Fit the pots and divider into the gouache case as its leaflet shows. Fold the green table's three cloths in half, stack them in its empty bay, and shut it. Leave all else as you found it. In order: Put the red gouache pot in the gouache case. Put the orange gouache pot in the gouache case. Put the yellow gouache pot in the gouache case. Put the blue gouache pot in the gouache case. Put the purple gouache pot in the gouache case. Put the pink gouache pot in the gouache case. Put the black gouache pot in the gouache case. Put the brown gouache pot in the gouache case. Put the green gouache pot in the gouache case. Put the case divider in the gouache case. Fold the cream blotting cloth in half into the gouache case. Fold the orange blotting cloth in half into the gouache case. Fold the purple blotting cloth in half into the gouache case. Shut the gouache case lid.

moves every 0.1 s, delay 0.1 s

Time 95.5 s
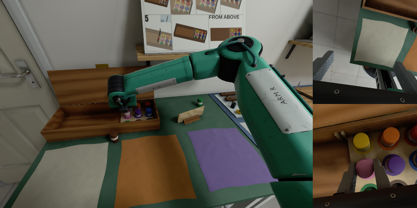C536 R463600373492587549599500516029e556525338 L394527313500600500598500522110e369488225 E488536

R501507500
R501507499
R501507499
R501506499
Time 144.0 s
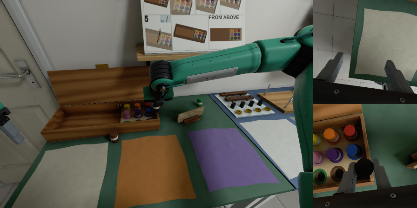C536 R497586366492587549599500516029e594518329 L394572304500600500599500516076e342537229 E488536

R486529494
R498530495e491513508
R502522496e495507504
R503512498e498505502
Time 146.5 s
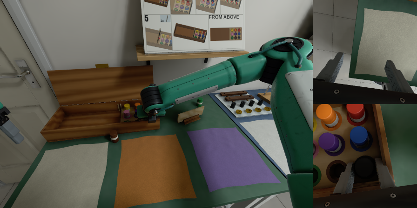C536 R492605363492586550599500516039e584525336 L394571304500600500599500516076e342537229 E488536

hold
hold
hold
hold
hold
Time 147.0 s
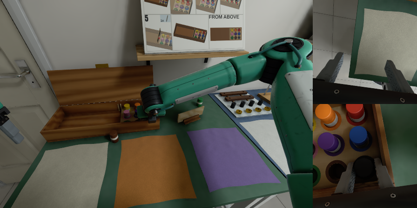C536 R493605363492586550599500516034e584525336 L394571304500600500599500516076e342537229 E488536

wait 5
R500491499
R500481497
R498469492
R494464486
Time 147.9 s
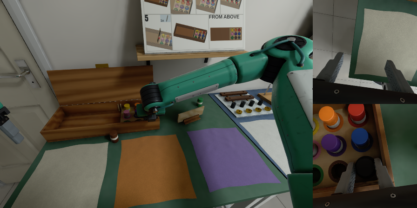C536 R492602363492586550599500516034e585524335 L394571304500600500599500516076e342537229 E488536

R486468479e488479494
R479476474500500500511
R472487472
R469496472
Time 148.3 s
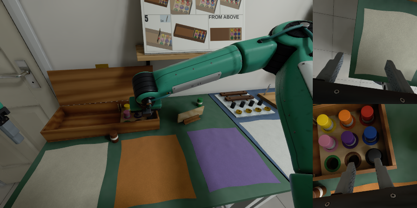C536 R488591357492586550599500516034e580516332 L394571304500600500599500516076e342537229 E488536

R467501472
R467502472
R467502473e458496499
R467504474e458497498
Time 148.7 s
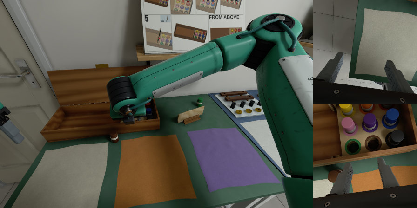C536 R475589345492586550599499516045e564513333 L394572304500600500599500516076e342537229 E488536

R468511478e459504499
R470520484e461512502
R478530496e470518505
R486533507e480521507
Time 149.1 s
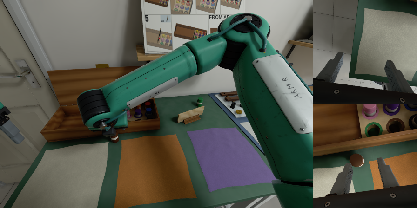C536 R460594335493586550599499516045e547514333 L394571304500600500599500516076e342537229 E488536

R494530512e489520507
R498521510
R500510505
hold
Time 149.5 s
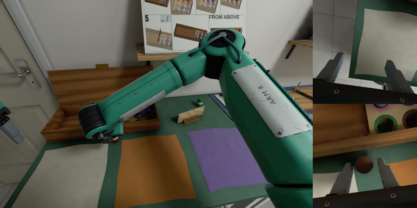C536 R455606339492586550599499516045e541521335 L394572304500600500599500516076e342536229 E488536

hold
R501499500
hold
hold
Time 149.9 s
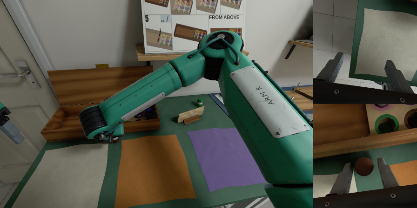C536 R455607339492586550599500516045e541522335 L394572304500600500599500516076e342537229 E488536

R501499501
R501498502500500500460
R501498501500500500460
R501498500500500500464
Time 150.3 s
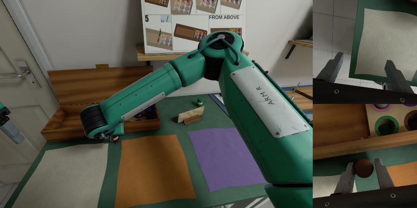C536 R455607340492586550599500516036e541522335 L394572304500600500599500516076e342537229 E488536

hold
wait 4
R501491499
R501481499
R501469498
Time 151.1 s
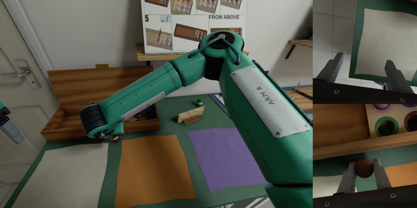C536 R455607340492586550599499516029e542521335 L394572304500600500599500516076e342537229 E488536

R502462499
R506460502
R511464508
R519477517
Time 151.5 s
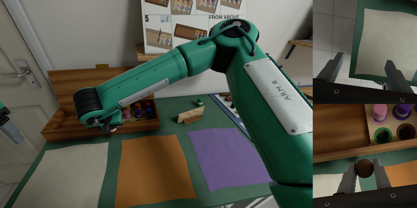C536 R455594340492586550599500516029e546515333 L394572304500600500599500516076e342537229 E488536

R526490525
R530498529
R531499529e533504503
R530499528e531504501
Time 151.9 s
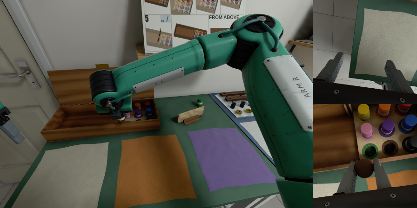C536 R465586350492586550599500516029e558514334 L394572304500600500599500516076e342537229 E488536

R529502526e529506501
R524515519
R517527511
R509529504
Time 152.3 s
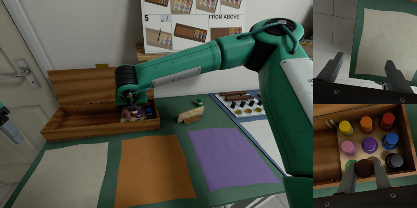C536 R476588361492586550599500516029e570516334 L394571304500600500599500516076e342537229 E488536

R504522500
R502512498
hold
R501499499
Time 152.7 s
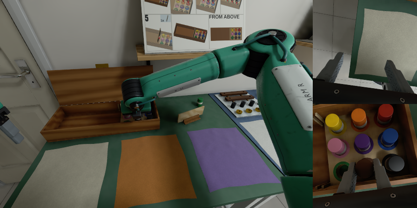C536 R478598361492586550599499516029e571521336 L394571304500600500599500516076e342537229 E488536

hold
hold
R501502499
R502505499
R502505499
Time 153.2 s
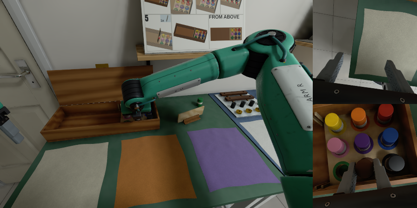C536 R478598361492586550599499516029e571521337 L394571304500600500599500516076e342537229 E488536

R501503500
R501504500
R501505499
R501506499
